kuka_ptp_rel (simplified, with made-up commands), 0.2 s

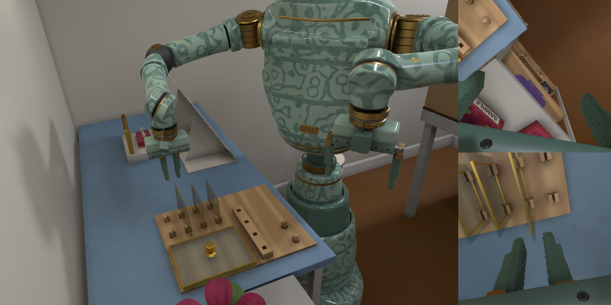R joints 80 49 -86 92 -131 99 -37, 499 -284 150, 0 0 -100, 76 -65 0, 21. L joints 102 41 -95 95 130 -108 88, 499 209 275, 0 0 -100, 0 100 0, 110. Torso joints 380. Base. Camera 1140 288 685, -75 -44 -49, -48 88 -6

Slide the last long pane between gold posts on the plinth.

R: PTP_REL {A1 0.26, A2 -6.06, A3 -0.22, A4 -5.07, A5 -0.40, A6 0.18, A7 0.91}
L: PTP_REL {A1 0.03, A2 -0.01, A3 -0.01, A4 0.07, A5 0.01, A6 -0.01, A7 0.08}
